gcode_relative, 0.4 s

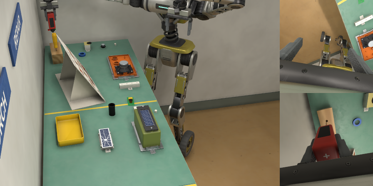R 313 -719 265, 0 0 -100, -72 69 0, 42. L 359 190 385, 0 0 -100, 0 -100 0, 110. Base. Camera 1945 809 1090, -74 -39 -54, -47 88 1

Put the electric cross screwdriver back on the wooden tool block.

T1 G91 G1 X0.0 Y0.0 Z0.0 A0.0 B0.0 C0.0 S32.1
M100 (base) -2.4 0.0 0.0
